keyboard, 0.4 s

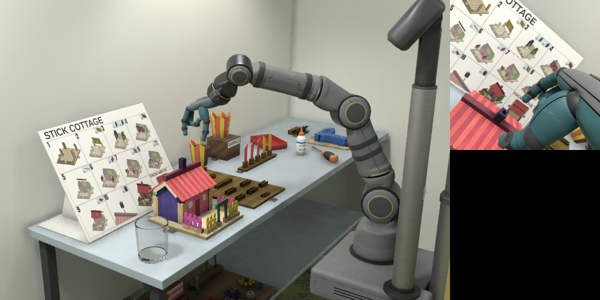R -80 413 1446, -13 99 -9, -80 -5 60, 33, tips 13 8 105, 13 70 105, 5 37 61. Base. Camera 653, 0 30 95, 100 0 0

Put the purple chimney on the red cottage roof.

> d13 r4 s9
